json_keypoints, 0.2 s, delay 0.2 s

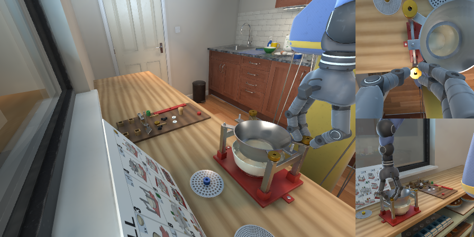R 563 133 176, -1 0 -100, -27 -96 0, 15, tips 0 -20 176, 15 16 177, -15 18 177. Base. Camera 1030 261 455, -44 -75 -49, -84 54 -6
{"arm": {"points": [563.3, 133.1, 295.9, 567.2, 149.7, 175.8, 557.8, 116.0, 175.9], "thumb": [0.0, -20.5, 175.8], "index": [15.2, 16.1, 177.1], "middle": [-15.2, 17.9, 177.1]}, "base": [0.0, 0.0, 0.000]}

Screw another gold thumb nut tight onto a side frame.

{"arm": {"points": [565.4, 133.3, 296.1, 573.9, 136.7, 176.0, 556.1, 127.7, 176.2], "thumb": [0.0, -10.1, 172.0], "index": [15.2, 9.6, 175.1], "middle": [-15.2, 9.7, 174.1]}}
